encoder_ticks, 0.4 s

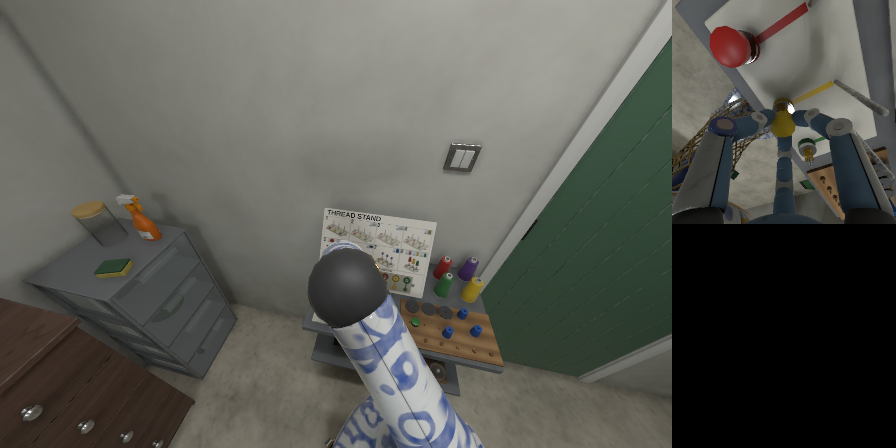R joints -66 41 -37 114 39 39 57, 401 246 60, 0 0 -100, 59 -81 0, 21, tips 0 -20 147, 15 10 146, -15 10 146. Torso joints 551. Base. Camera 22 176 785, 73 23 -65, 30 -95 0
1300,2514,1624,3341,2491,2490,2700,21,0,-20,147,15,10,146,-15,10,146,551,0,0,2048

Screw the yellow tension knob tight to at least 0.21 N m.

1209,2571,1501,3338,2610,2556,3169,6,0,-4,139,1,-5,136,1,-5,135,550,0,0,2048
